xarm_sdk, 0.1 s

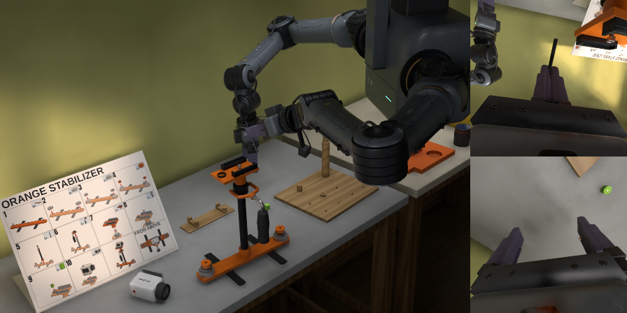R 395 -309 104, 0 0 -100, 0 100 0, 94. L 431 1 356, 58 -67 -46, 78 62 8, 5. Base. Camera 671 1467 1049, -11 -88 -46, -99 16 -6
right.set_servo_cartesian([395.3, -308.8, 104.1, -180.0, 0.0, 180.0])
right.set_gripper_position(850)
left.set_servo_cartesian([431.4, 0.9, 355.6, 170.1, 62.1, 119.9])
left.set_gripper_position(44)
base.move(0.0, 0.0, 0.0)

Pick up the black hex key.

right.set_servo_cartesian([395.1, -308.9, 104.2, -180.0, 0.0, 180.0])
left.set_servo_cartesian([455.3, 12.7, 391.5, 169.8, 74.5, 120.1])
left.set_gripper_position(39)
base.move(-0.1, 0.0, 0.0)
